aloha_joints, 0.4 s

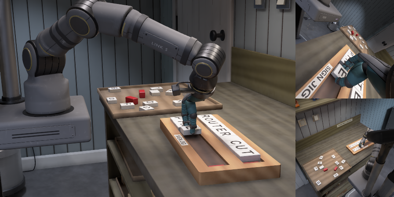R joints 64 57 36 68 0 84 -125, 422 -247 47, 0 0 -100, 2 100 0, 29, tips 14 18 105, 18 59 106, 4 59 105. Torso joints 518. Base. Camera 99 -1239 369, 20 95 -23, 98 -21 -3
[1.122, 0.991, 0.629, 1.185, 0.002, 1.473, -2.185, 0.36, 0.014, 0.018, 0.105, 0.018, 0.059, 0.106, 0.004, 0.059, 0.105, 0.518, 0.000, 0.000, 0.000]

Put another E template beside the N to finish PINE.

[1.120, 1.006, 0.624, 1.186, -0.002, 1.458, -2.191, 0.35, 0.014, 0.016, 0.105, 0.018, 0.060, 0.106, 0.004, 0.060, 0.105, 0.518, 0.000, 0.000, 0.000]
